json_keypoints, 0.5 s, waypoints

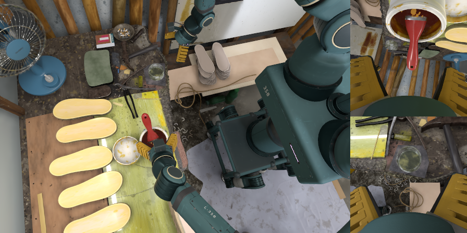R 411 -445 148, 57 8 -82, 14 -99 0, 87. L 574 -68 200, 1 -73 -69, 100 0 2, 80. Camera 594 64 885, -15 -28 -95, -96 27 7
{"right": {"points": [343.1, -454.3, 246.9, 403.7, -391.8, 148.5, 418.2, -497.6, 148.3]}, "left": {"points": [572.4, 19.5, 282.8, 624.0, -67.6, 201.1, 523.8, -67.6, 199.3]}}

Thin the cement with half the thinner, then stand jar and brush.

{"right": {"points": [343.5, -454.3, 246.5, 404.1, -391.9, 148.1, 418.7, -497.7, 147.9]}, "left": {"points": [541.5, 79.3, 325.4, 595.7, -7.2, 243.2, 490.3, -7.0, 241.1]}}
